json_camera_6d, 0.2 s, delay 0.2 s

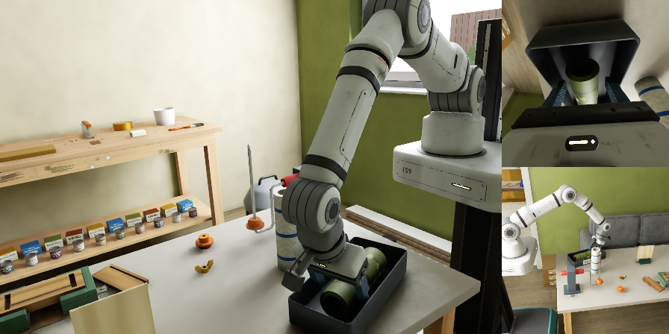R 163 222 675, 34 75 57, -77 -13 63, 75. Base. Camera 467, -8 -95 -29
{"arm": {"position": [0.163, 0.222, 0.675], "rotation": [-0.545, 0.651, -0.529, -0.768, -0.133, 0.627], "gripper": 0.075}, "base": [0.000, 0.000, 0.000]}

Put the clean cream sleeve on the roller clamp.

{"arm": {"position": [0.148, 0.125, 0.660], "rotation": [-0.489, 0.576, -0.656, -0.828, -0.070, 0.556], "gripper": 0.084}, "base": [0.000, 0.000, 0.000]}
